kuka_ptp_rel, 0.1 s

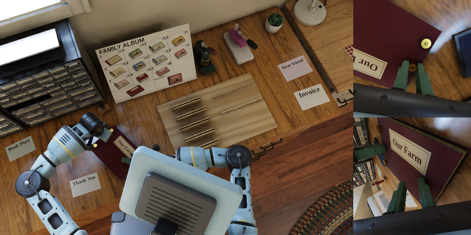R joints 115 11 -101 106 44 -36 -46, 453 171 50, 24 75 -61, -18 -58 -79, 24. L joints 120 47 -92 91 -92 86 -168, 569 284 41, -1 0 -100, 53 85 0, 15. Torso joints 305. Base. Camera 178 -44 1435, 32 -1 -95, -3 -100 0

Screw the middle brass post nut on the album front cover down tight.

R: GRIP(25.7)
L: PTP_REL {A1 -0.31, A2 0.02, A3 0.44, A4 -0.02, A5 -0.17, A6 0.17, A7 10.47}
L: GRIP(30.1)
